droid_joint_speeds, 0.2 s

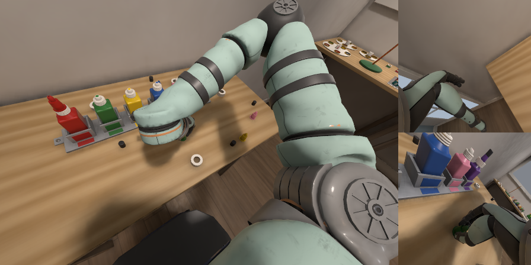R joints 118 56 -101 135 -141 127 -53, 412 -184 20, 0 0 -100, 34 -94 0, 13, tips 13 27 104, 17 52 105, 3 53 105. L joints 117 115 -61 120 131 -112 87, 441 389 284, 0 0 -100, -95 -30 0, 81, tips 13 10 103, 18 -89 104, 3 -90 105. Torso joints 119. Base. Camera 216 -45 406, 38 -41 -83, -53 -83 17

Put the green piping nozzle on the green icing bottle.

[0.00, 0.00, 0.00, 0.00, 0.00, 0.00, 0.00, 1.00, 0.000, 0.000, 0.000, 0.000, 0.000, 0.000, 0.000, 0.000, 0.000, 0.00, 0.00, 0.00, 0.00, 0.00, 0.00, 0.00, 0.00, 0.000, 0.000, 0.000, 0.000, 0.000, 0.000, 0.000, 0.000, 0.000, 0.000, 0.000, 0.000, 0.00]
